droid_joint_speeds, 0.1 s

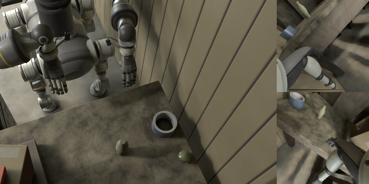R joints 90 44 -66 140 -123 104 -91, 499 -90 917, -24 9 -97, 97 -5 -24, 81, tips 13 -27 92, 18 107 92, 3 108 93, -11 107 91, -25 103 73. L joints 3 16 -3 132 16 -69 3, 468 181 707, 0 -5 -100, -98 21 -1, 81, tips 13 10 103, 18 -89 104, 3 -90 105, -11 -90 102, -24 -88 86. Torso joints 156. Camera 1224 -169 2163, -40 23 -89, 37 93 7

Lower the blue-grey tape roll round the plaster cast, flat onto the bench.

[0.34, -0.32, 0.10, -0.33, 0.06, -0.06, 0.34, 0.00, 0.000, 0.000, 0.000, 0.000, 0.000, 0.000, 0.000, -0.016, 0.012, 0.000, 0.000, 0.000, 0.000, 0.000, 0.000, 0.01, 0.00, 0.00, 0.01, 0.00, -0.01, 0.00, 0.00, 0.000, 0.000, 0.000, 0.000, 0.000, 0.000, 0.000, 0.000, 0.000, 0.000, 0.000, 0.000, 0.000, 0.000, 0.000, -0.003]
